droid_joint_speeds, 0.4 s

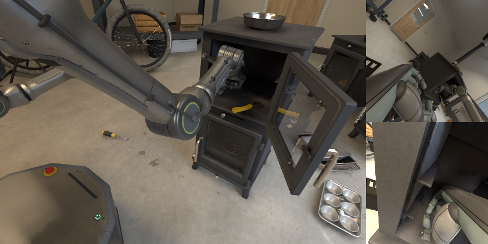R joints 35 15 70 22 -60 9, 812 -265 508, 9 21 -97, 100 -2 9, 4, tips 22 40 127, 22 70 128, 8 53 83, -12 49 74, -26 48 67. L joints 5 4 96 86 -52 14, 580 72 603, 0 -100 0, -100 0 1, 19, tips 20 -30 128, 20 -82 130, 7 -51 88, -12 -48 78, -26 -47 71. Torso joints 461. Camera 55 -580 921, 66 46 -59, 59 -81 3

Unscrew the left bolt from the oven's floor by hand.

[0.00, 0.00, 0.00, 0.00, 0.00, 0.00, 1.00, -0.007, 0.014, -0.005, 0.004, -0.013, -0.005, 0.000, 0.000, 0.000, 0.000, 0.000, 0.000, 0.000, 0.000, 0.000, 0.00, 0.00, 0.00, 0.00, 0.00, 0.00, 0.83, 0.000, 0.000, 0.000, 0.000, 0.000, 0.000, 0.000, 0.000, 0.000, 0.000, 0.000, 0.000, 0.000, 0.000, 0.000, 0.000]
